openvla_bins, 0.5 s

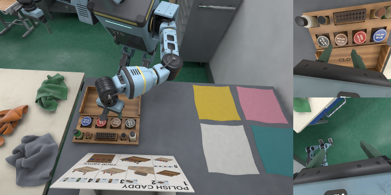R -657 -434 923, -4 54 84, -92 -35 18, 110. L -163 81 724, -5 55 83, -93 -32 16, 59. Base. Camera 770, 4 -54 -84

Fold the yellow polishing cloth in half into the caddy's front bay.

128 128 128 128 128 128 255 126 115 129 125 166 183 137 128 128 128
